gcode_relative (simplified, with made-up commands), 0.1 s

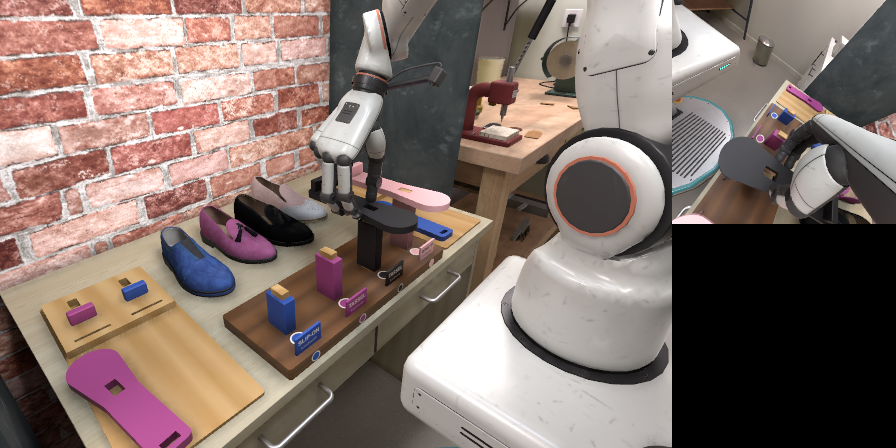R 457 -77 173, -2 -19 -98, 2 98 -19, 35, tips 22 38 176, 34 95 177, 9 94 177, -15 61 80, -31 60 72. Base. Camera 28 453 495, 60 -64 -48, -73 -68 0

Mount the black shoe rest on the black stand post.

G91 G1 X0.6 Y0.1 Z-2.0 A0.0 B0.0 C0.0 S20.7
